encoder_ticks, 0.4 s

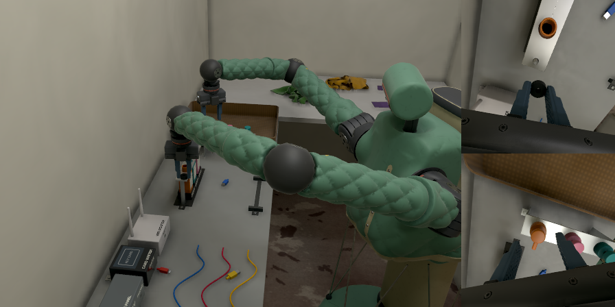R joints -21 97 38 115 103 -102 -69, 580 -570 178, 0 0 -100, -99 -16 0, 56. L joints 115 6 -106 83 -63 81 147, 756 -208 153, 0 0 -100, -97 26 0, 24. Torso joints 478. Camera 916 1032 948, -22 -84 -50, -97 25 0
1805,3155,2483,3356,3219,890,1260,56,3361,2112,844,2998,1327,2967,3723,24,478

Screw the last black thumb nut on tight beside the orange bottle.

1805,3157,2483,3357,3220,891,1261,56,3370,2057,845,2938,1350,2974,3816,0,477
